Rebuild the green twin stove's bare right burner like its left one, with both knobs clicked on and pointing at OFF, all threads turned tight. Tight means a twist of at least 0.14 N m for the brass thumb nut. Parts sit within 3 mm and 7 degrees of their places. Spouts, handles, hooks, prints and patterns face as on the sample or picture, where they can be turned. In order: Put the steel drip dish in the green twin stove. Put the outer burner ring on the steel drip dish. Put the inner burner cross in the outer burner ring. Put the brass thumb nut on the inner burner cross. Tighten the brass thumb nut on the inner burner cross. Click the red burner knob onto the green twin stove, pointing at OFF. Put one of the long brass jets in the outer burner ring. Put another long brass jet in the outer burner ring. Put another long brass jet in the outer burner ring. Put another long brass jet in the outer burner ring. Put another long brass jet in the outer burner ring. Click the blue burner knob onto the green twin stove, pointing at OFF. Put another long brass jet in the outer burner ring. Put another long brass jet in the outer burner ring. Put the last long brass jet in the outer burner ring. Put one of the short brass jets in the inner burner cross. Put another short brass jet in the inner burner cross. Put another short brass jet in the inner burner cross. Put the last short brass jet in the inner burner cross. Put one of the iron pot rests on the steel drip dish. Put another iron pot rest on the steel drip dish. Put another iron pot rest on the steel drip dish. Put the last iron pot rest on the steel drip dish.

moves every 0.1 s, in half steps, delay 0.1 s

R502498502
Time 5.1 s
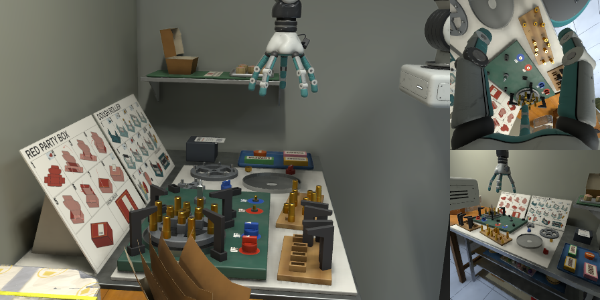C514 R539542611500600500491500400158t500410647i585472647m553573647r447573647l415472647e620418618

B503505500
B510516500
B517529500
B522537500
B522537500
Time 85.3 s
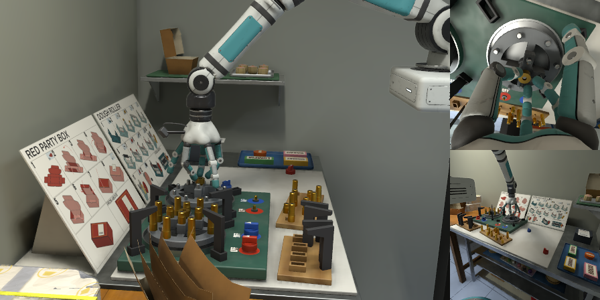C514 R484599595500600500571500570026t500480645i594469643m516514645r492520646l407470643e559467600

Rt500498501i512496491m498504501r496500501l489496492
Ri512496491l491497492
R502500502r498500500l492497493
Ri506498495
Rt500499500
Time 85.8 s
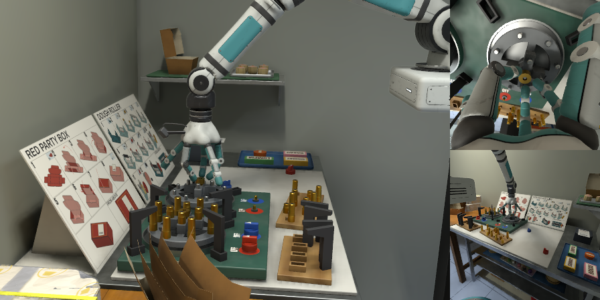C514 R484599595500600500571500570030t500477646i611464631m514518646r487519646l389464630e559467600

hold
hold
R502498502500490500500t500502499m498499499r501498499
R502498502500474500500t500499500m500501500r500500501
R502498502500464500500t500502499m498498499r501498499
R502502502500466500500t500508497i497501503m496494497r504494497l504501504
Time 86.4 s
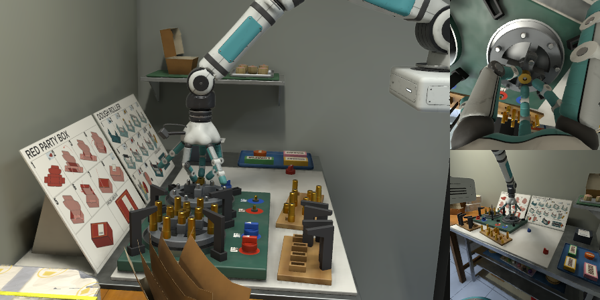C514 R484599595500600500562500578030t500477646i613463629m513518646r486518646l387463629e559467600

R502506502500476500500t500500501i499500500m500499501r501499500l499500500
R502508502t500502502m499498501r502497501
R502506502t500497502m502502502r499502502l499500499
Rt500507497i501500499m496495497r504495497l501500501
R502498502t500515492i499500500m492489493r508490493l504501503
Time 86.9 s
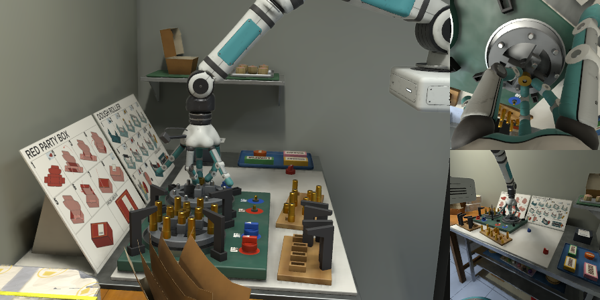C514 R484601595501600500550500586024t500480647i608465633m512516646r488516647l389464631e558469600

Ri497501503m492489493r508489493l506502505
Rt500511494i496502504m493491495r506491495l507502505
R502496502500512500500t500519488m489485490r511485490l506502505
R502496502500526500500t500526481i497501502m485480484r515480484l506502505
R502498502500546500500t500527481i498501502m485479484l506502504
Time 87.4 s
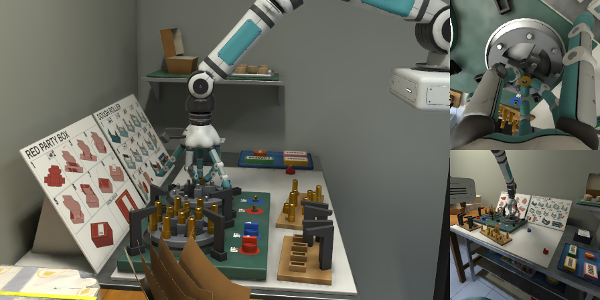C514 R484601595501600500556500583019t500483645i602467638m510514645r490514645l396466637e558469600

R502496502500564502500i499500501r513479484
R502496502500572502500t500527481m482480483r512478484
R501496504500574500500t500530476m478479479r510474481l505502503
R501496504500554500500t500533473i499500500m474478476r509471479l506502503
R501496506500526500500t500533472m472479475r508470478l506502503
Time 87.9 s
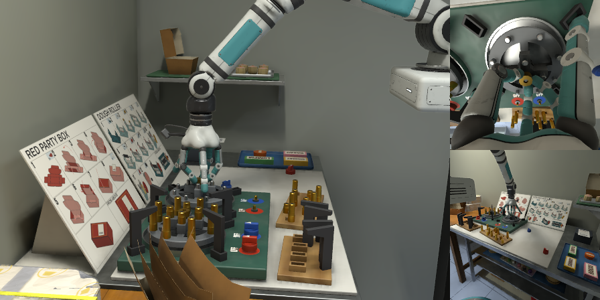C514 R484602595500600500592500539018t500483645i600468640m515509645r497517644l404469642e558469600

Rt501533473m475481477r508468477l504501502
Rt501533473m475482478l504501502
Rt501530477m479481480r510471479l503501501
R504494499t500515491i502499499m490491493r505487493l501500500
Rt500500499i501500499m499500500r500500501l498499499
R504492499t500499500m500501500r499500500l497499499
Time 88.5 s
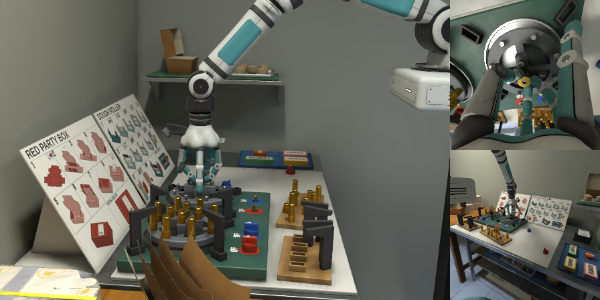C514 R484601595500600500594500534018t500483645i595469643m514509645r496517645l410471645e558469600

R502490502r499500499
R502488502t500500499m499501499r499500499
R502488502t500499500i504499498m500503500r497501500l496499498
Rm500503499r496501500
R502496502t500498500i505498497m500504500l494498496
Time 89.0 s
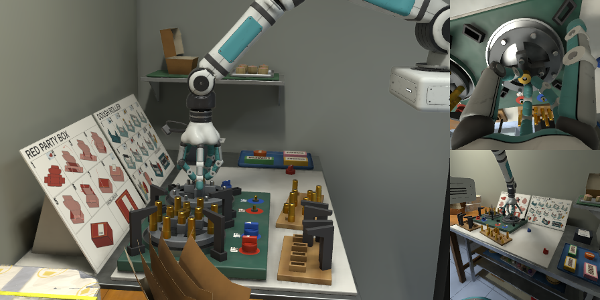C514 R484599595500600500594500534022t500481645i598468641m515512645r494519645l406469643e559467600

Rt500498501i508497494m500504501r496501501l489497493
Rt500498501i509497493m499505501r496500501l487496491
Rt500497502i512496490m499504502r495500502l486495489
R500498502500482500500t500501500m498501500r497498500
R500498502500460500500t500499501m500502501r498500501
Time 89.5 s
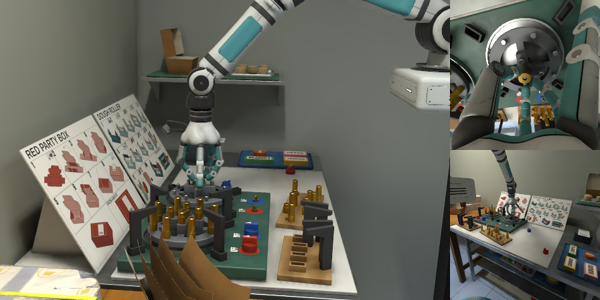C514 R484599595500600500594500535029t500477646i609465633m514518646r488519646l391464632e559467600

R502498502500438500500m500501500r499500500
R504498501498424500500t500499500l499500499
R502500502498428500500
R502502502500442500500t500501500
R502506502500464500500t500505500m498497500r502497500
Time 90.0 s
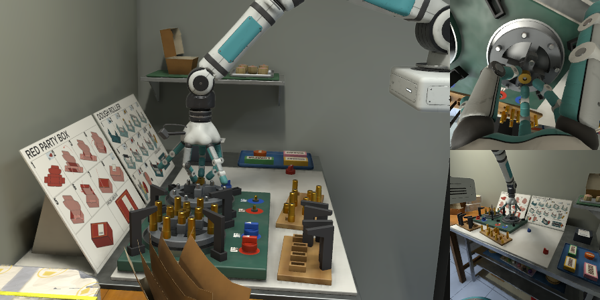C514 R484600595500600500559500581030t500477646i612464630m514519646r487519646l387463629e559467600

R502508502t500508500m496494500r504494500
R502506502500498502500t500505500m494492500r506492500
Rt500499500m497496500r503496500
R502500502500500500500t500505497i500500499m498497498r502497498l500500501
Rt500513493i498501502m495493494r506493494l504502504
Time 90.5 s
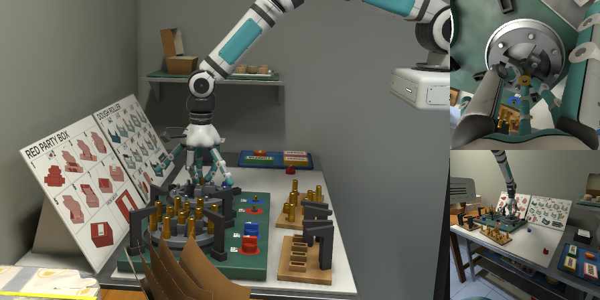C514 R484601595500600500550500587022t500480647i612464630m511514648r489515648l387463629e559468600

Rt500520489i495502504m491488491r509488491l506502505
R502498502500512500500t500529480i495502504m485480484r515480483l507502506
R504498501500526500500t500536470i495502504m480473475r520473474l505501504
R504498501500546500500t500536470i497501503r520472474l503501502
R502496502498564500500i498500501l502501502
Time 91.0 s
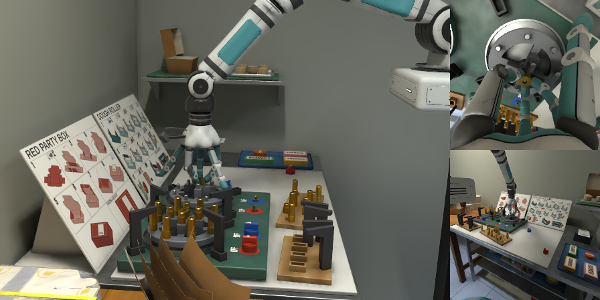C514 R484601595500600500561500580018t500484646i602467639m512512646r491515646l397466638e558469600

R503496504500572500500m476476475r517471475l502501501
R503496504500574500500i498500501m473478475r514470476
R501496504500554502500i496501503m470480475r510469477
R501496506500526502500i495502503m468482475r507467477l504501502
Rt501535471i497501502m468482475r505466477l506502503
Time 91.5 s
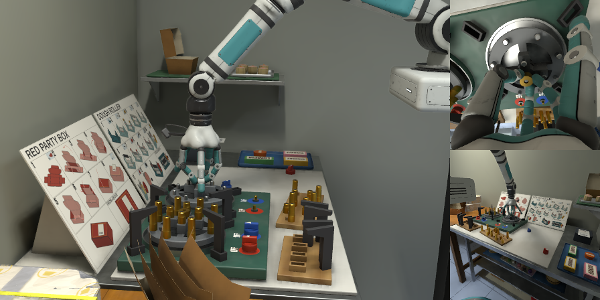C514 R484602595499600500593501536018t500485645i599468641m515508645r499518645l401468640e558469600

Rt501534471i500500499m472483477r507466476l506502503
Rt501532475i499500500m477482479r510468476l505502503
R504494499t501516491i499500500m490491493r504484492l499500500
Rt500499500i500500501m499500500r501500500l497499498
R504492499m500501500r500501500
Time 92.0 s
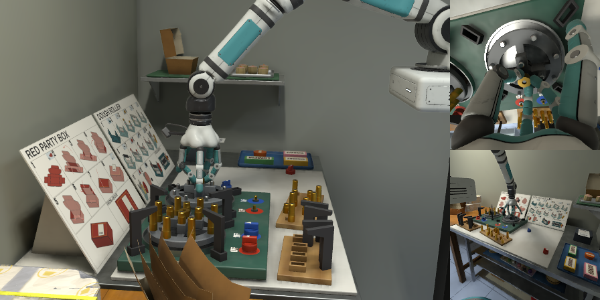C514 R484601595500600500594500534018t500484646i595469642m514508645r497518645l406470643e558468600

R504490499
R502488502t500501499m499501499r499500500
R502488502t500500499m499501499r498501500
Rt500498499m500502499r497502500
R502496502
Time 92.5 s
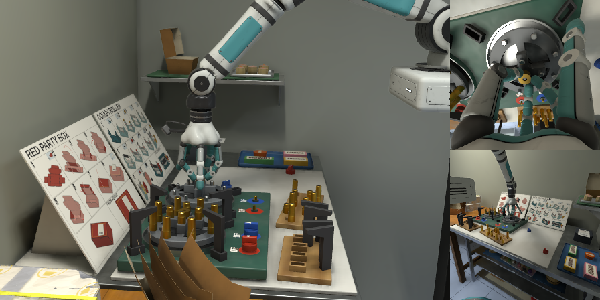C514 R484599595500600500594500534022t500481646i596468643m515510645r496519646l404469641e559467600

Ri503499498m501504500r497501500l496499498
Rt500498501i511497492m499505502r495500501l490497494
R502498502500498500500i510497493m498505502r495498501l488496491
R502496502500476500500m498504501r495498501l489496492
R502496502500446500500i509497492l492497494
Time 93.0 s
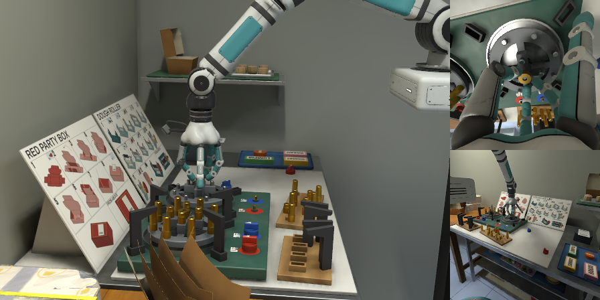C514 R484599595500600500593500537028t500478646i604466637m514516646r490520646l394466635e559467600

R502498502500420500500m499502500r498499500
R502498502500402500500l498499498
R502498502500394500500i503499497
R502498502500392500500l498500498
R502498502500398500500
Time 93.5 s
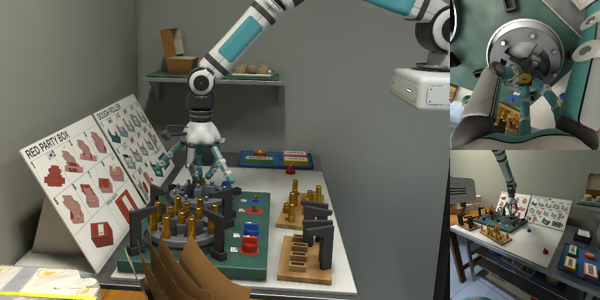C514 R484599595500600500536500593028t500478646i612464630m513518646r487518646l389464631e559467600

R502500502498414500500
R500504502498438500500t500502500m499498500r501498500l498499498
R500508502500470500500t500505500m497496500r503495500
R502508502t500506500m495493500r505492500
R504504501500500500500t500500501m497496500r503496500
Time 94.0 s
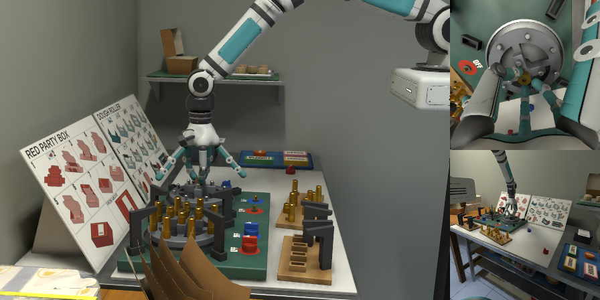C514 R484601595500600500480500598023t500481647i612463629m512516646r488516647l389464631e559468600

Rt500501500m500499500r501499499
Rt500507496i499500501m497496497r504495496l500500499
Rt500515492i495502505m493492494r507490493l503501502
R502500500500506500500t500523485i494502505m488485488r511483488l504501504
R502498502500520500500t500533475i494502505m482476479r517475479l504501503
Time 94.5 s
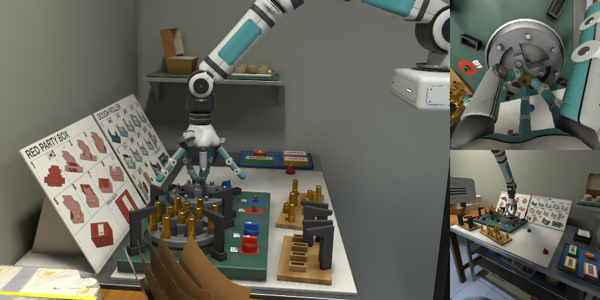C514 R484601595500600500481500598019t500482646i610464631m510514646r490515646l392465634e559469600

R502498502500536500500t500536470i494502505m480473474r519471474l504501503
R502498502500552500500i494502505l505502504
R500496502500562500500i494502504m478474474r515470475l506502504
R500496502500566500500i494502504m475476474r512469476l506502504
R502496502500568500500t500534473i496501503m476478477r510468477
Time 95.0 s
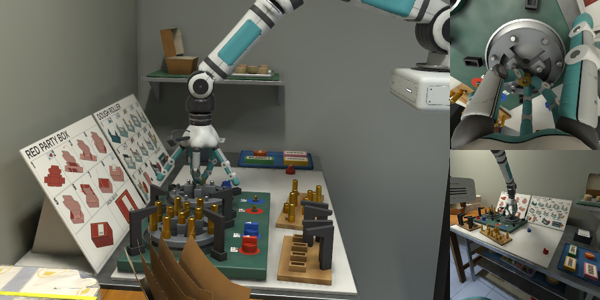C514 R484601595501600500522500597017t500484645i601467639m514510645r496517645l400467639e558469600

R502496502500568502500t501533473i494502504m474481477r509468477l505502503
R503496504500566502500t501534471i496501503m471481476r509466475
R505496503500566500500t501534472i499500500m471483477r507464475l504501502
R508496501500566500500t501533472m473487480r507464474l503501502
R510496498500562500500t502533473i503499498m474490482r507462473l503501501
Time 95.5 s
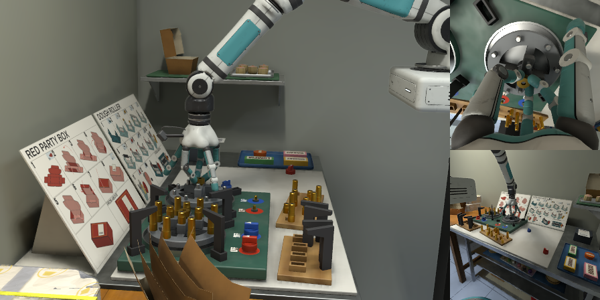C514 R482601596499600500575500567012t500487644i596469642m510501641r497518645l406469643e558469600

R513496494500548498500t500531474m483489485r513468475l503501501
R513496494500526498500
Rr509471478l503501501
R516502489t500524480r506475482
Rt500525478r506475481
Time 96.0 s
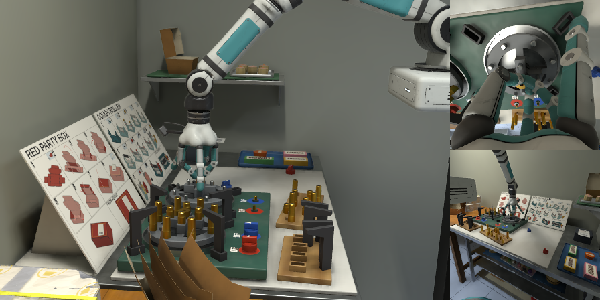C514 R482601597499600500591501542001t500493640i599468640m506497637r504511641l410471645e559468600

R515502490t500489506i513496489m502514509r489499505l477492484
R510500496t500501500i512496490m498509505r493493500l478493486
R504496499t500492505i512496490m502515509r488500505l480494486
R500492500t500501500i507498494m499511505r491495501l493498494
R504490497i504499496m502508505r496498501l498499498
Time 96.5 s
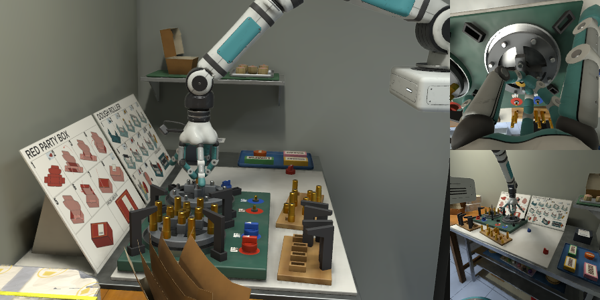C514 R482599597500600501591500542007t500487645i609464632m507501641r502514644l389464631e559468600

R507490495t500498500m503509504r494500501
R509492493t500490502m506513504r491505501l499500499
R509494491t500488502m506514503r490507500
R509498493i501500499r488503501
Rm502506501
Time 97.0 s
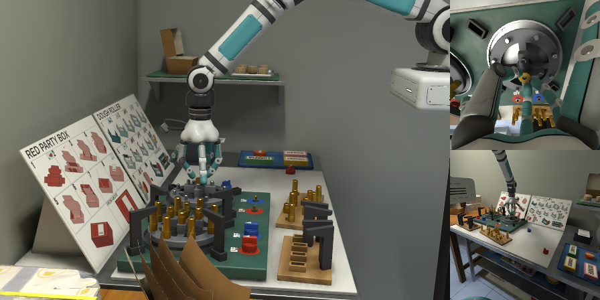C514 R484598595500600500590500543026t500478646i612464630m513516646r492520646l388464629e559467600

hold
hold
Rt500499500
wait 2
R503498504498476500500r501499500
R503500504498450500500t500503499i499500501m498497499r503497499l501500501
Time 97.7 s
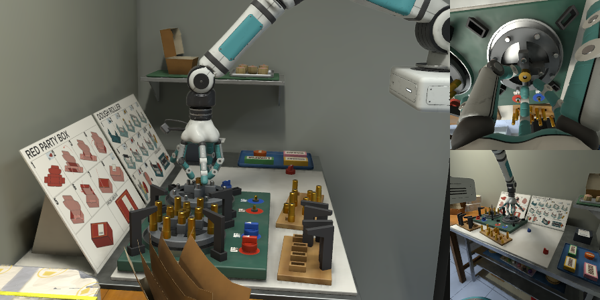C514 R484598595500600500590500543033t500475646i613464629m514520647r486520647l387464629e559466600

R503500504500424500500t500500501i500499500m499499500r501499500l500499500
R502502502500404500500t500502500i500500501m499498499r502498499l500500501
R502504500500400500500t500500501m501500500r499501500l499500500
R502506502500408500500
R502506502500434500500i500500499
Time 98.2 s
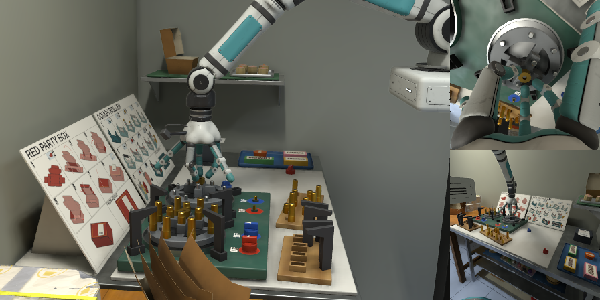C514 R484599595500600500541500591029t500477646i613463629m513518646r487518646l387463629e559467600

R502508502500462500500t500502500i501499499m499500500r501499500
R502508502498484500500t500505500i502499498m497497501r503496500
Rt500505500
Rt500505500m497496500r503496500
Rt500499500m497495500r503496500
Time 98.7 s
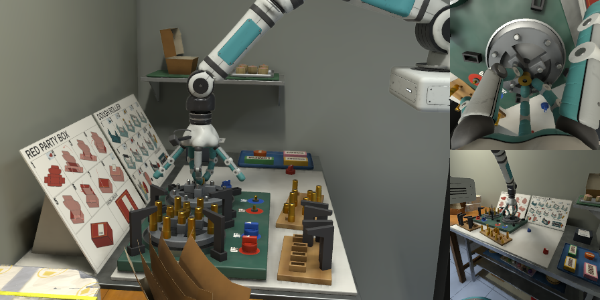C514 R484601595500600499508501600024t500481647i612463630m512516647r488516647l387464629e558469600

Rt500504498m498497498r502498499l501500501
Rt500509495i498501502m495494496r504494496l504501504
R502500502t500514493i494502505m493491493r506491494l506502505
Rt500514493i492503507r506491494l506502505
Rt500514493i492503507m493490494l506502505
Ri495502504l506502505
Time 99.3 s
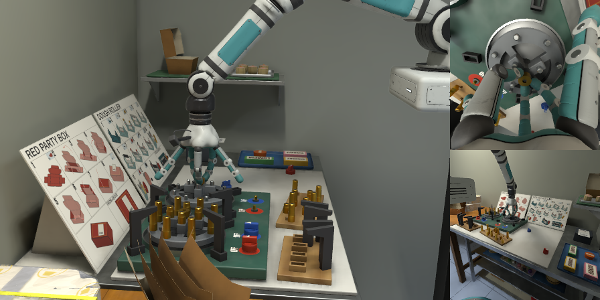C514 R484601595500600499508501600019t500482647i606465635m510514646r490514646l393465634e558469600

Rl506502505
Ri498501501l506502504
hold
Ri498500501
Ri496501503l504501502
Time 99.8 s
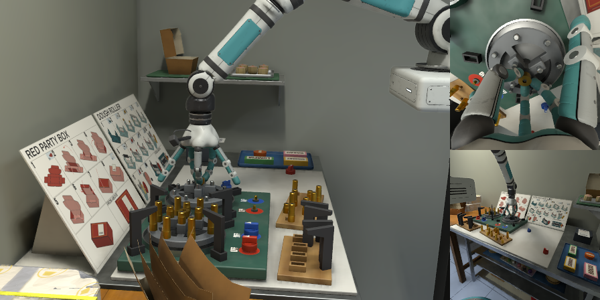C514 R484601595500600499508501600019t500482647i600468640m510514647r490514646l401468640e558469600

Ri495502503l505502503
Ri497501502l506502503
Ri500500499l505502503
Ri499500500l504501502
Rl504501502
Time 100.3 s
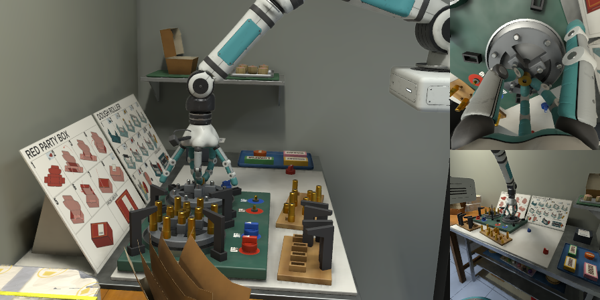C514 R484601595500600499508501600019t500482647i596469642m510514646r490514646l407470643e558469600

Ri496501502l502501501
Ri495501502l502501501
R502498502500506500500
R502498502500518500500i496501502l501500500
R502498502500526500500
R502498502500528502500
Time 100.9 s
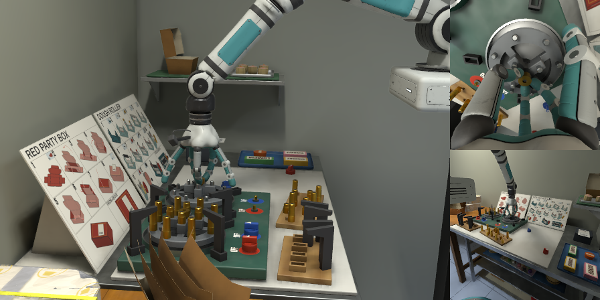C514 R484601595501600499514501599019t500482647i590470644m511514647r490514646l411471645e558469600

R502498502502528502500
R502498502500528500500
R500498502500528500500m490492494r503489495
R500498502500528500500
R502498502500528500500m489494494r501488495
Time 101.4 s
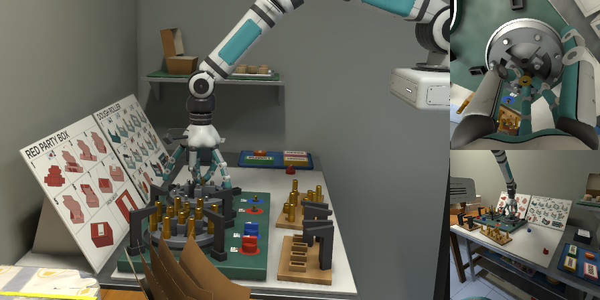C514 R484601595500600500539500592019t500482647i589471645m513513646r493516646l411471645e559468600

R502498502500524500500
R502498502500518500500m488494494r500486494
R504498501500512500500
R506498499500510500500t501513493m489496495r500485494
R504498499500510500500
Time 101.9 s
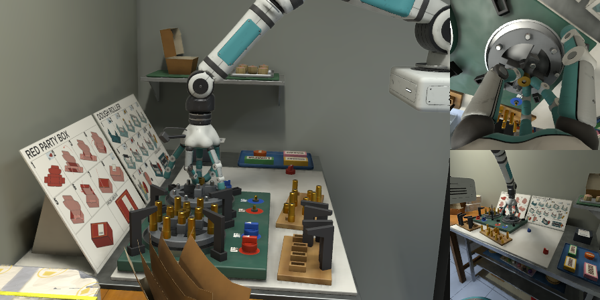C514 R484601595500600500555500583018t500482647i589471645m512511646r493516646l411471645e558469600

R502498502500510500500
R502498502500510500500t501513493m488497495r499484493
R504498499500510500500
R502498500500510500500
R502498502500510500500t501513493m489498496r498483493
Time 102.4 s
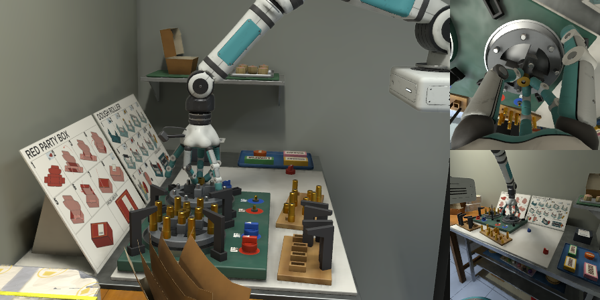C514 R483601596500600500563500578018t500483647i589471645m511512646r492517646l411471645e558469600

R502498502500510500500
R502498500498510500500t501513493r498482493
R502498502500498500500t501513493
Rt501513493m490498496
Rt501513493r499482492
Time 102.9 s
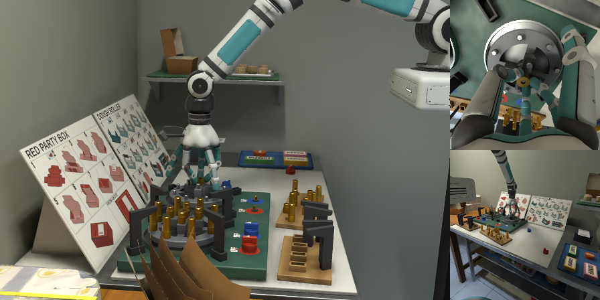C514 R483601596500600500567500575018t500482647i589471645m509512646r491516647l411471645e558469600

Rt501513493m491498496r499481492
Rt501513493
R502498502500500500500t501511494m495498497r501486493
Rt500504498m499498499r500494498
Rt500499500m502498500r503502500
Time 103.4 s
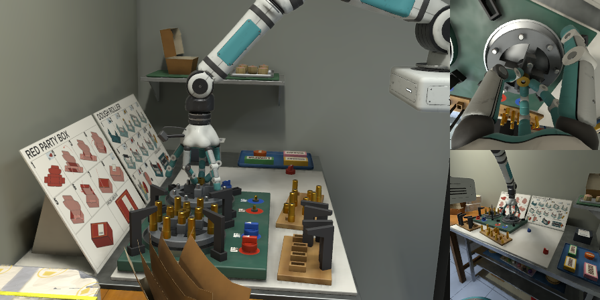C514 R483601596500600501565499576019t500482647i589471645m507514646r488515647l411471645e558469600

Rm502499500r502502500
Rr501502500
Rt500500499m501500500
Rt500498500m503502500r499503500
Rt500497499r498503499
Rt500497500m504503500
Rt500499500r500501500
